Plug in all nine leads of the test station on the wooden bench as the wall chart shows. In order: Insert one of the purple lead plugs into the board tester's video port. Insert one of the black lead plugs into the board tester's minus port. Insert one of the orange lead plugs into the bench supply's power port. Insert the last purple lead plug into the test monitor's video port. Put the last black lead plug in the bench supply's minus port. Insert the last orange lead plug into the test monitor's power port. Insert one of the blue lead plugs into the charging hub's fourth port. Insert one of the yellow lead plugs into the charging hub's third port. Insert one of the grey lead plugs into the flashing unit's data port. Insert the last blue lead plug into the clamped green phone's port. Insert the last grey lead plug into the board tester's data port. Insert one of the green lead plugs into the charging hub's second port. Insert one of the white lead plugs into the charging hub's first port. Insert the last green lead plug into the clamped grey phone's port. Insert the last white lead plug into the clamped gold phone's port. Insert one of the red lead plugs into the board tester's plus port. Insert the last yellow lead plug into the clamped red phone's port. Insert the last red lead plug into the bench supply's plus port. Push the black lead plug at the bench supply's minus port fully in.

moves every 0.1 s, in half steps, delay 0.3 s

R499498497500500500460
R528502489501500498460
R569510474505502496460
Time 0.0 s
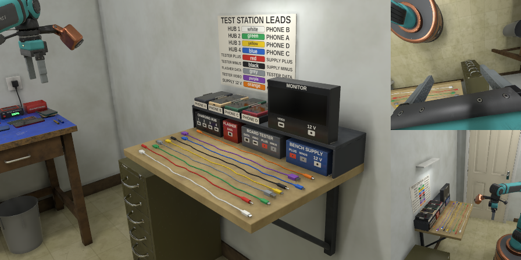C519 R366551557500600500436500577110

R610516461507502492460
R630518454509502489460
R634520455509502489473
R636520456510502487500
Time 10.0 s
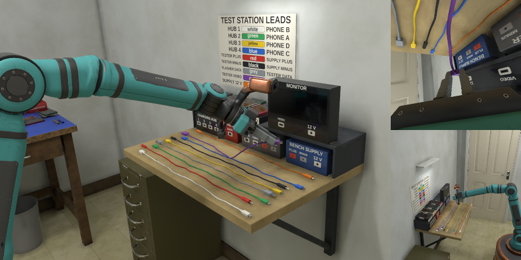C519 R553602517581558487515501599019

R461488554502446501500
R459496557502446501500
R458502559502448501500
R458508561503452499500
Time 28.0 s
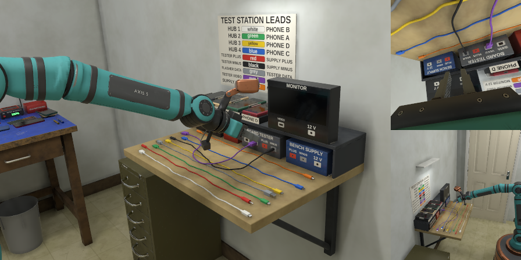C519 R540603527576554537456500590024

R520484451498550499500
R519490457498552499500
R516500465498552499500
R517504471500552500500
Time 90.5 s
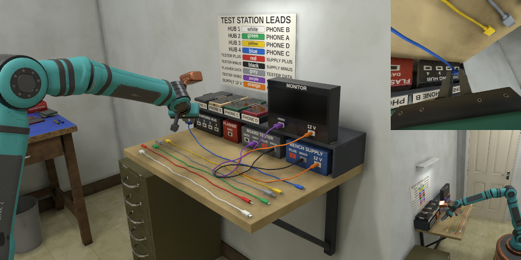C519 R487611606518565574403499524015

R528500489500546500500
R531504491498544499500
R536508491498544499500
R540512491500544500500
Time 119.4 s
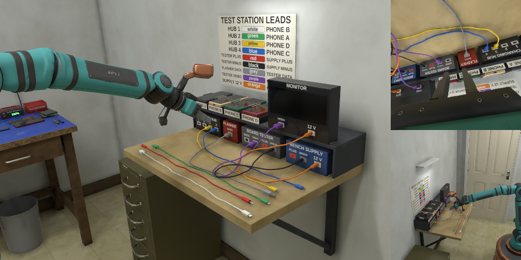C519 R503598567566563541447500585030

R582492379498538499500
R585496381498540499500
R585498381498540499500
R588498380498540499500
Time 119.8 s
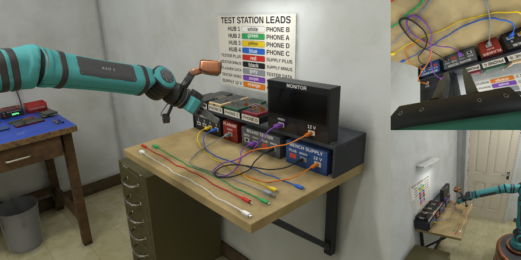C519 R511592543571564527465499594030

R589502383498540499500
R591508387498540499500
R597520397500540500500
R602532407498542499500
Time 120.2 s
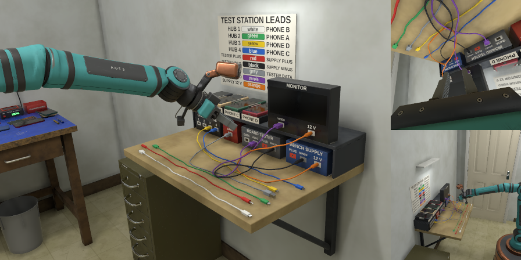C519 R525592524576565511486499599030

R608544420498544499500
R608556432498542499500
R598570445498538499500
R586580454498530499500
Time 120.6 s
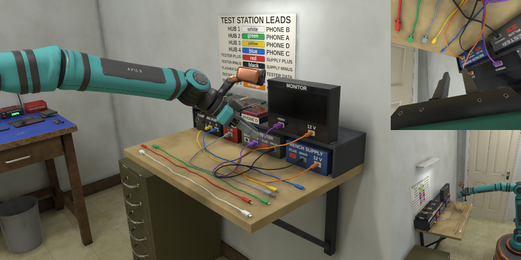C519 R541594506576565494509499600030

R563590468498520499500
R545590480
R525566489
hold
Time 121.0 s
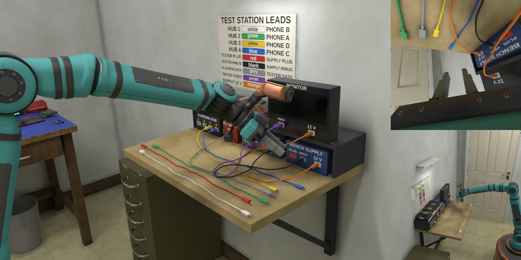C519 R557605496573565477530500595030

hold
hold
hold
hold
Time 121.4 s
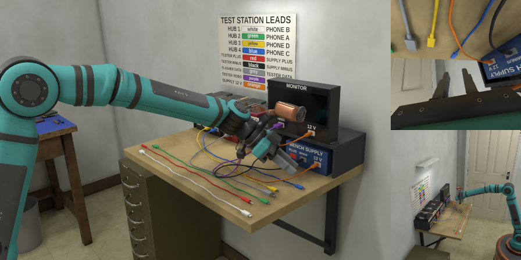C519 R564618493572565474534500594030

R497498501
R496498502
hold
R496496502
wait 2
R509520496501500498497
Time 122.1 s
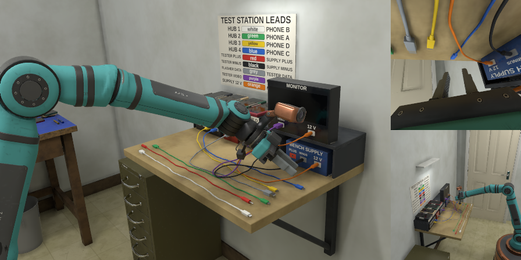C519 R563618494572565474534500594030

R521542492501500498497
R525556489
R521552492
R510538495
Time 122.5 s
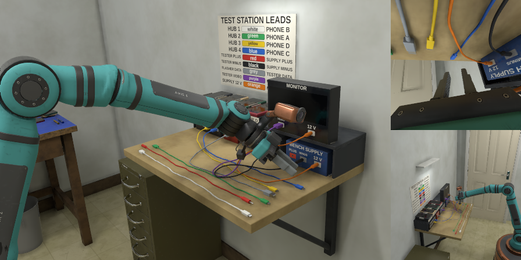C519 R564618494572564474534500594027

R505528496
R499516497
hold
hold
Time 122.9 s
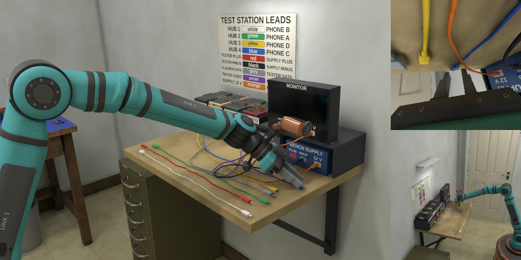C519 R568628492572564474534500594027

hold
R498498499500500500473
hold
hold
hold
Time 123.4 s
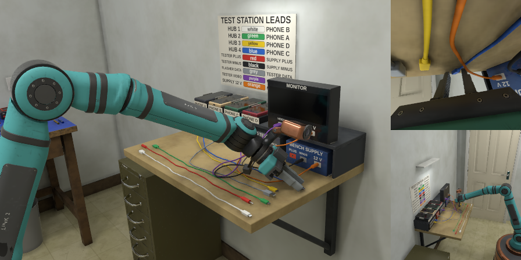C519 R568630492572564474534500594027

R497494501
R495480501
R489462503
R475444503
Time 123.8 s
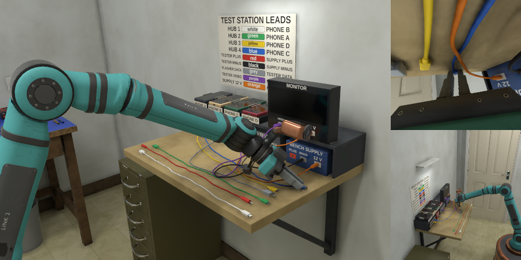C519 R568630492572564474534500594011

R460434504
R450430505
R449432507
R462450505
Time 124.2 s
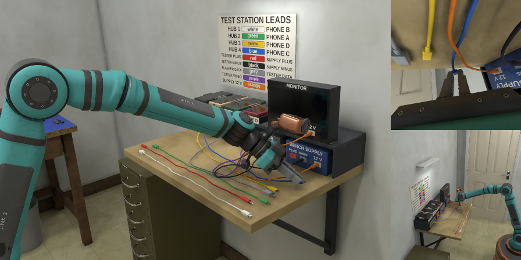C519 R566624492572564474534500594011

R479472504
hold
hold
R465486488
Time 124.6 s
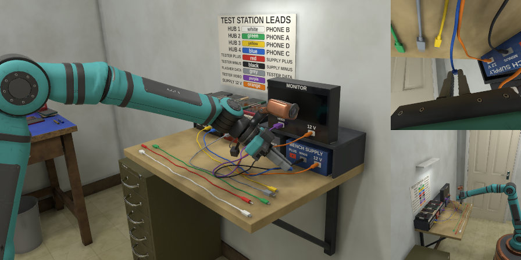C519 R558614493572564474534500594011

R430474477500498500500
R401464466500496500500
R392462466500494500500
R393468468499492502500
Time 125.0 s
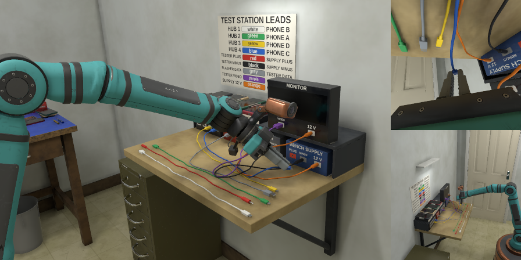C519 R556614493572564474534500594011

R392470475499490502500
R389472480500484500500
R384476487502480501500
R381480492502474501500
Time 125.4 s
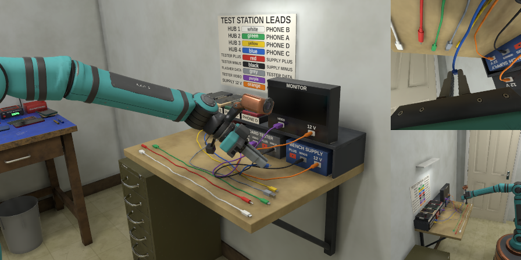C519 R541608488573564476531500595011

R381482501501472503500
R380482514500468500500
R380480528500464500500
R386478553502460501500
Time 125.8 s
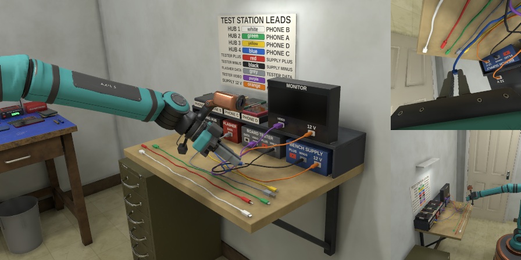C519 R520604485575564485519500598011

R394474576502458501500
R405472599502456501500
R413472614502456501500
R423470624502456501500
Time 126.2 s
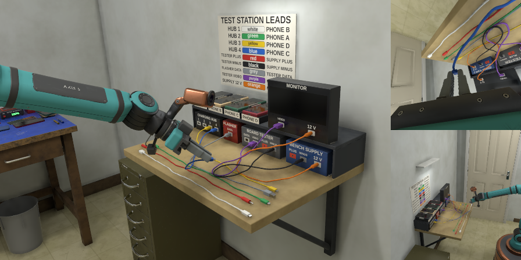C519 R501601491577564501499500600011

R437468632502458501500
R460470637502462501500
R483470641502464501500
R508472642502468501500
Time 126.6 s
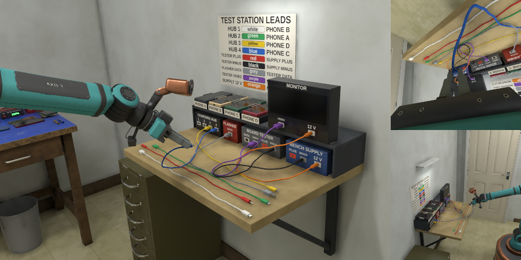C519 R488598507575564517478500598011

R525472641502472501500
R535474640500474500500
R540474639501476498500
R546476633501478498500
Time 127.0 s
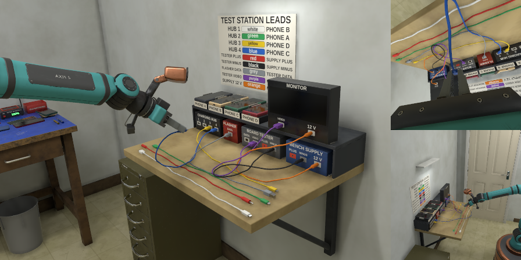C519 R484592532569565533456500590011

R555480626503482499500
R567486615503488499500
R575492604503492499500
R582496593
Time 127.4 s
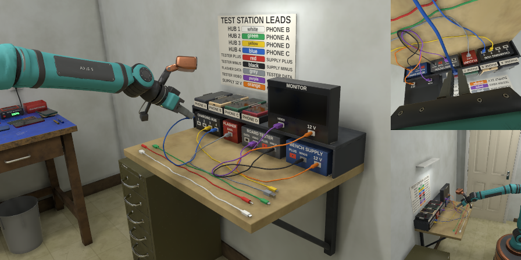C519 R491589555564565542445501584011

R587498585
R589500581
R586500575
R560500552
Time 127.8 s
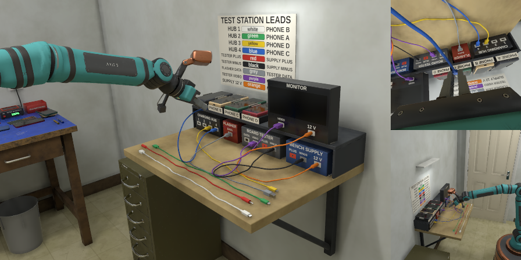C519 R504588572562565545441500581011

R533498527
hold
hold
hold
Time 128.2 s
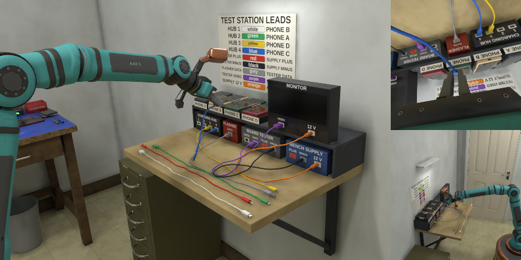C519 R517589584562565545441500581011

R498498499
hold
hold
R498496496
hold
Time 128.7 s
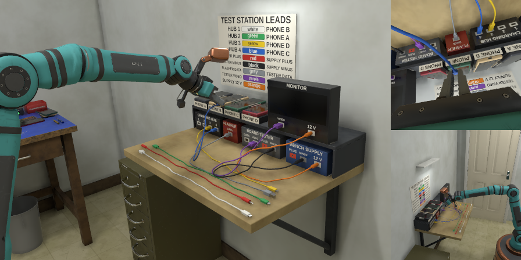C519 R517588584562564545441500581011

hold
R507520509
R513540522
R520550528501500498500
R521540527
R518522520
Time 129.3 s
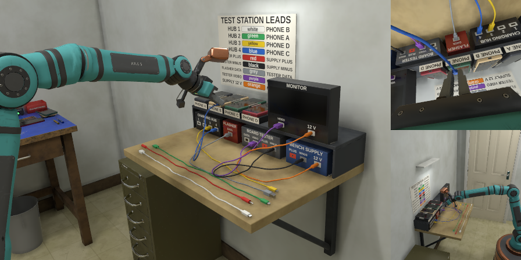C519 R517588584562564545441500581011

R515508514
R513500510
R512498507
R510496506
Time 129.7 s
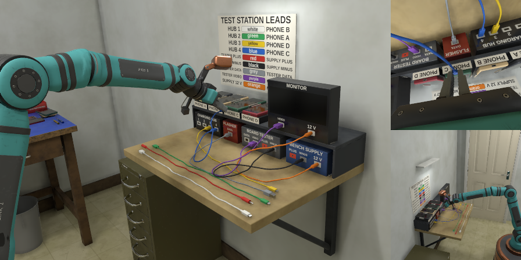C519 R520596588562564545441500581011

R510496506
R510496506
R510498506
R512496507
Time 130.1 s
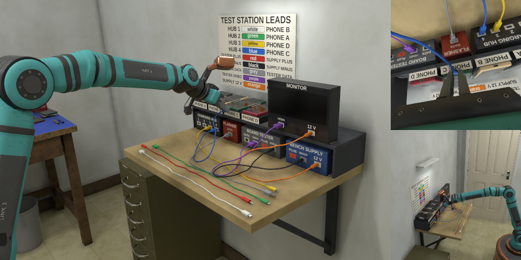C519 R523597591563563545441500581011

R514496508
hold
hold
hold
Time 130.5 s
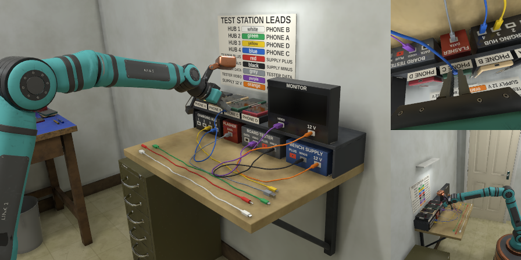C519 R524597591562564545441500581011

hold
R501496498
R496496495
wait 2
R496496495
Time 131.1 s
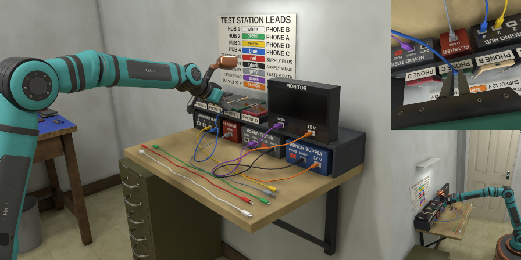C519 R525597592562564545441500581011

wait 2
R498496496
R498496496500500500510
R498496496500500500509
hold
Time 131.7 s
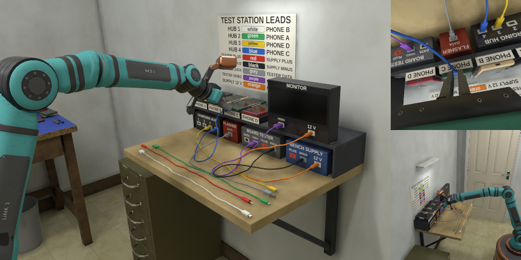C519 R525597592563563546441500581011

hold
R498496496
R481484484
R462472470
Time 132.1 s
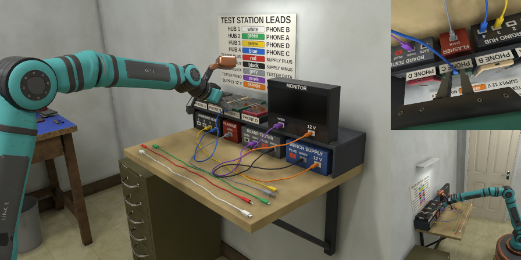C519 R525596592563563546441500581020

R433462448
R414462430500502500500
R411468407499508502500
R421476390499516502500
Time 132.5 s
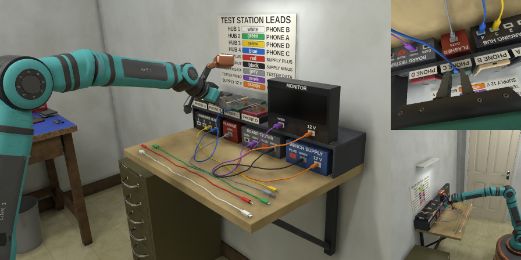C519 R521594589563563546441500581020

R447486375499526502500
R470494368499536502500
R494502370499544502500
R510506378499548502500
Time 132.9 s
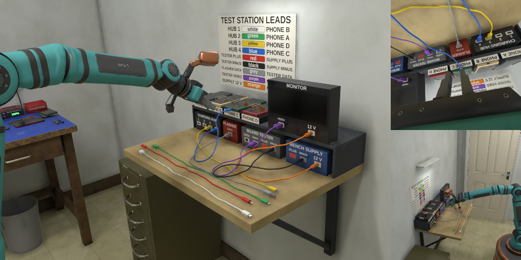C519 R507589574565563543445500584020

R524510391499548502500
R532512400499548502500
R540516410497550501500
R544518415497550501500
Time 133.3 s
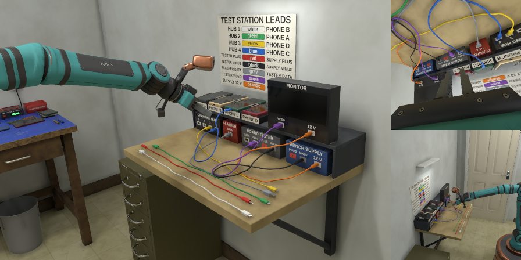C519 R506590554572564526466499594020

R545518417498550499500
R545518417498550499500
R544516419498550499500
R547518418498550499500
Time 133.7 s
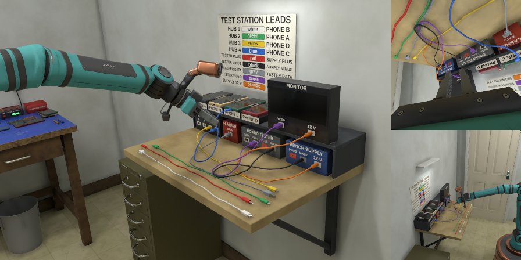C519 R512593539576565506493499600020

R547518418500550500500
R547518418499550502500
R544518419497550501500
R544518419497550501500
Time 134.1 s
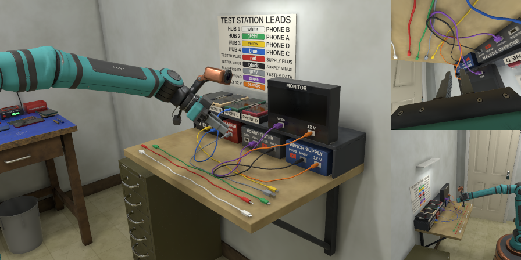C519 R518596527575564487517499598020

R543518421498550499500
R544518419500550500500
R544518419500548500500
R544522419497548501500
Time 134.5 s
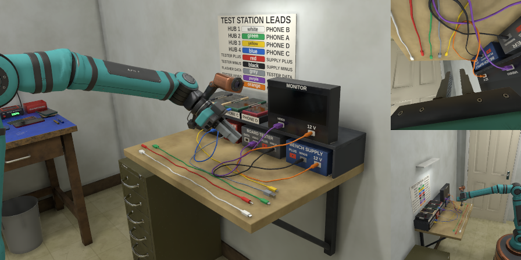C519 R526599512568565464547500588020

R546534420497546501500
R544550424497542501500
R537572438500530500500
R527582455
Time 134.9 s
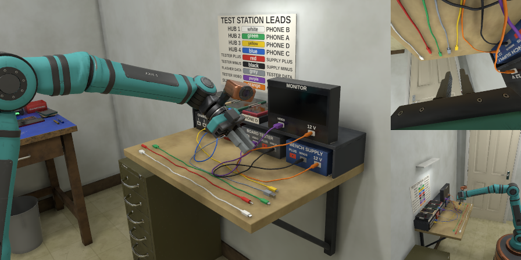C519 R533603499555565448569500572020

R514564476
hold
hold
hold
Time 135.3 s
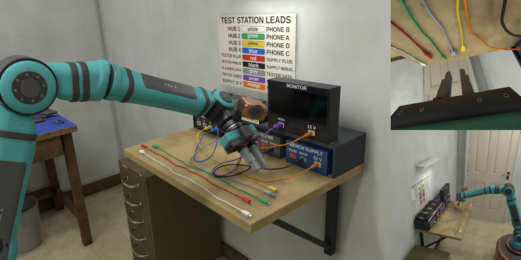C519 R539613490546565439580500561020

hold
hold
hold
R499498502
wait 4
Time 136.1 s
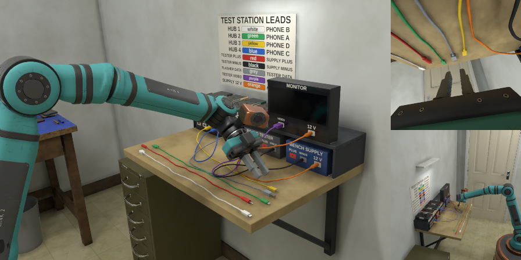C519 R540618489546565439580500560020

R505520491
R512542484500496500500
R514556480
R510552483500496500500
R504538489
